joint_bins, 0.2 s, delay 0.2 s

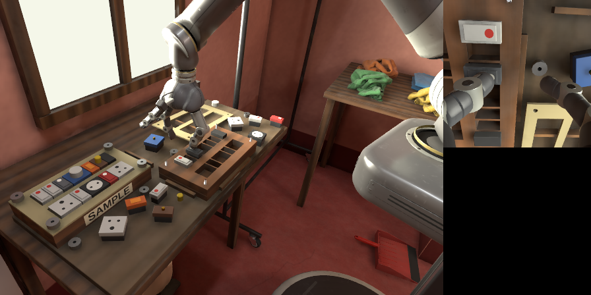R joints -35 42 -14 95 1 49 -15, 596 248 103, 2 1 -100, 96 29 3, 53, tips 0 -39 175, 30 120 161, 0 37 178, -30 120 161. Torso joints 768. Camera 4 662 566, 59 -57 -57, -66 -75 7

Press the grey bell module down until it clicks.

128 130 129 127 129 126 128 90 128 127 128 128 128 128 128 128 128 128 128 128 128
